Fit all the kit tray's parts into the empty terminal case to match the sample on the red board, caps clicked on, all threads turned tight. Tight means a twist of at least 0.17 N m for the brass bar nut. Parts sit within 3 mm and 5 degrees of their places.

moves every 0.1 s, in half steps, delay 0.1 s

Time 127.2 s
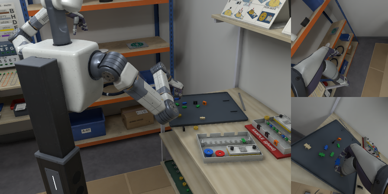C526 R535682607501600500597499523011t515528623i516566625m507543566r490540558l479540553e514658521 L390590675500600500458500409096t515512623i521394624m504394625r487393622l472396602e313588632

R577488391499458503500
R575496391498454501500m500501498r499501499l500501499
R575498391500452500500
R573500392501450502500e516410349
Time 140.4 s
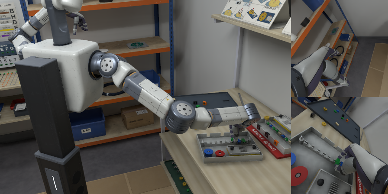C526 R590695518501600501498499600012t516529624i516567625m506545563r490543556l478541551e520631466 L390590675500600500458500409096t515512623i521394624m504394625r487393622l472396602e313587632

R500512500
R500512500
R499500498
hold
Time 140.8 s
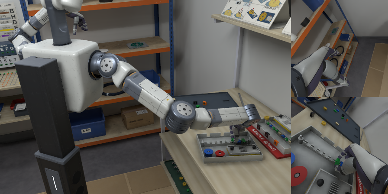C526 R591696518501600501498499600012t515529624i516566625m506545563r490543556l478541551e520632467 L390590675500600500458500409096t515512623i521394624m504394625r487393622l472396602e313587632

R498498501
hold
hold
hold
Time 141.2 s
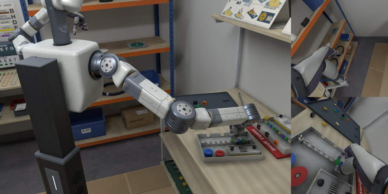C526 R591696518500600501498499600012t516529624i516567625m506545563r490543556l478541551e520632467 L390590675500600500458500409096t515512623i521394624m504394625r487393622l472396602e313587632

R500500500
R499504498
R499508498499500498500
R499508498
